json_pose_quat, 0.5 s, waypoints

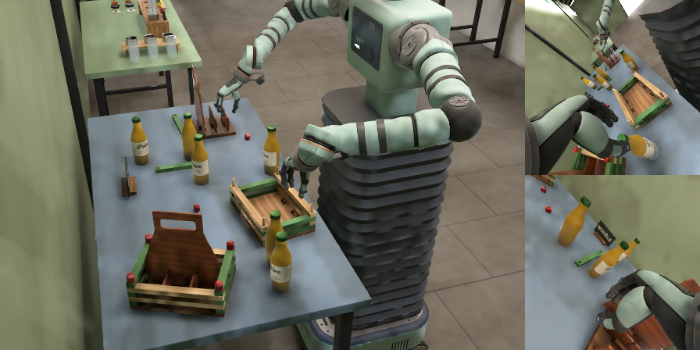R 404 -326 130, 1 1 -100, 100 4 1, 26, tips 13 20 104, 18 59 105, 3 59 105. L 401 348 243, 0 0 -100, -27 96 0, 34, tips 13 -16 105, 18 -62 106, 4 -63 106. Base. Camera 802 1418 1019, -24 -81 -54, -96 29 -1
{"right": {"position": [0.404, -0.326, 0.130], "rotation": [0.000, 0.693, 0.721, 0.009], "gripper": 0.026, "thumb": [0.013, 0.020, 0.104], "index": [0.018, 0.059, 0.105], "middle": [0.003, 0.059, 0.105]}, "left": {"position": [0.401, 0.348, 0.243], "rotation": [0.001, -0.135, 0.991, -0.002], "gripper": 0.034, "thumb": [0.013, -0.016, 0.105], "index": [0.018, -0.062, 0.106], "middle": [0.004, -0.063, 0.106]}, "base": [0.000, 0.000, 0.000]}

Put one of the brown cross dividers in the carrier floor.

{"right": {"position": [0.390, -0.428, 0.104], "rotation": [0.003, 0.702, 0.712, 0.001]}, "left": {"position": [0.402, 0.348, 0.243], "thumb": [0.012, -0.016, 0.105]}}
